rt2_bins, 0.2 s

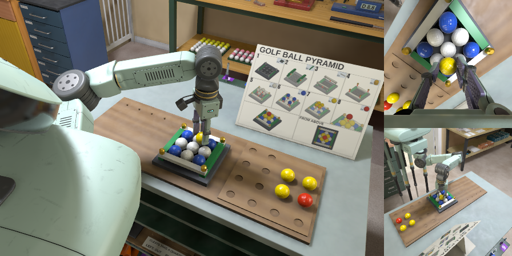R 640 -200 100, 0 0 -100, 86 50 0, 38. Base. Camera -50 -296 703, 75 14 -64, 22 -98 4

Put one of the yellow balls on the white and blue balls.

0 128 128 123 128 128 128 255 128 128 128
